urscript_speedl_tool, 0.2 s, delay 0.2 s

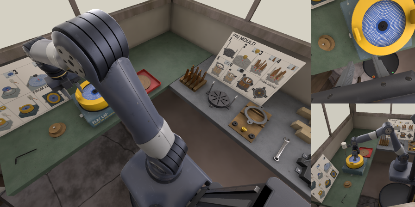R -373 483 389, -1 100 1, 75 0 66, 45. Base. Camera 714, 0 82 57, 100 0 0

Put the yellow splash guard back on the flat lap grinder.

halt
